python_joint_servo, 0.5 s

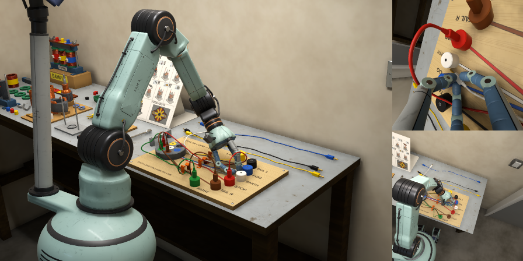R joints 7 22 121 -55 53 -34, 330 -211 31, -21 -65 -73, 24 69 -68, 9, tips 0 -11 147, 13 5 146, -12 5 146. Torso joints 241. Base. Camera -943 -977 782, 75 54 -38, 57 -82 -5
arm.servo_j([0.119, 0.386, 2.116, -0.952, 0.929, -0.596])
arm.gripper.move(0.009)
arm.move_thumb(0.000, -0.011, 0.147)
arm.move_index(0.013, 0.005, 0.146)
arm.move_middle(-0.012, 0.005, 0.146)
torso.move(0.241)
base.move(0.000, 0.000, 0.000)

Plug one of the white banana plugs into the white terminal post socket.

arm.servo_j([0.106, 0.365, 2.122, -0.940, 0.943, -0.605])
arm.gripper.move(0.000)
arm.move_thumb(0.000, 0.000, 0.141)
arm.move_index(-0.002, -0.001, 0.139)
arm.move_middle(0.003, -0.002, 0.138)
